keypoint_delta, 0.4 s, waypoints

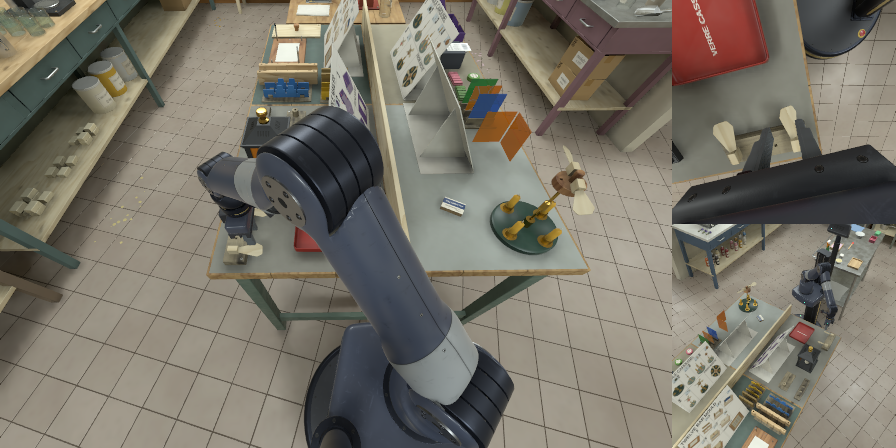R -219 616 364, 0 100 0, 6 0 -100, 34. Base. Camera 1590, 0 84 54, 100 0 0

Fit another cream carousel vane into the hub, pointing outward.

R434537492500501501496500501 B500500500
